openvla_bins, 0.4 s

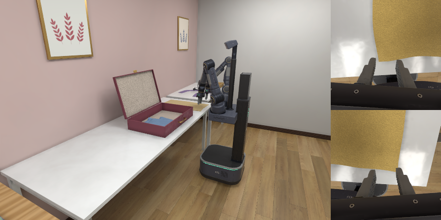R 506 -147 2454, -7 93 36, 34 -31 89, 37. L 389 -81 2260, -7 93 35, 62 -24 75, 38. Base. Camera 1501, -2 -95 -31

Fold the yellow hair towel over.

137 152 135 129 149 141 87 137 151 135 133 104 124 87 128 128 128
